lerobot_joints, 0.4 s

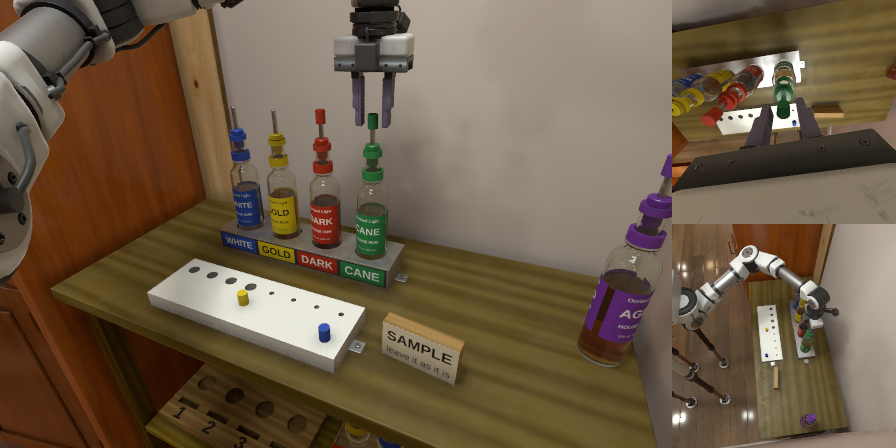R joints -38 107 83 91 73 97 120, 765 -91 303, 1 1 -100, 9 -100 -1, 33. Torso joints 645. Base. Camera 176 -319 457, 78 40 -48, 44 -90 -4
{"j1.pos": -37.7, "j2.pos": 107.0, "j3.pos": 82.8, "j4.pos": 90.9, "j5.pos": 73.2, "j6.pos": 96.6, "j7.pos": 119.6, "grip.pos": 30, "t1.pos": 645.2, "forward.pos": 0.0, "left.pos": 0.0, "turn_left.pos": 0.0}

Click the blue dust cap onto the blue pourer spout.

{"j1.pos": -38.1, "j2.pos": 108.4, "j3.pos": 81.3, "j4.pos": 91.1, "j5.pos": 71.7, "j6.pos": 98.0, "j7.pos": 119.2, "grip.pos": 30, "t1.pos": 645.2, "forward.pos": 0.2, "left.pos": 0.0, "turn_left.pos": 0.0}
